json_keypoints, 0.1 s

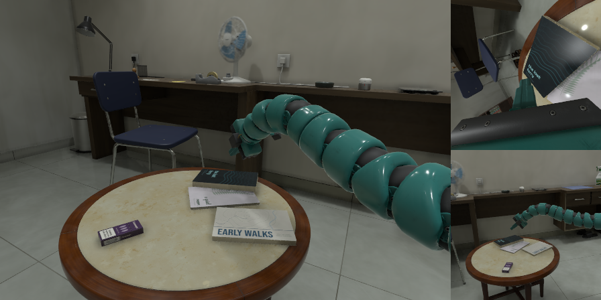R 984 -100 590, 75 13 -65, -63 -18 -76, 0. Camera 220 160 852, 91 -28 -30, -28 -96 3
{"arm": {"points": [894.6, -114.9, 668.3, 990.6, -97.9, 597.6, 978.1, -101.4, 582.5]}}

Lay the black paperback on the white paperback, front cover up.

{"arm": {"points": [894.4, -115.0, 647.2, 990.4, -98.1, 576.5, 977.8, -101.6, 561.4]}}
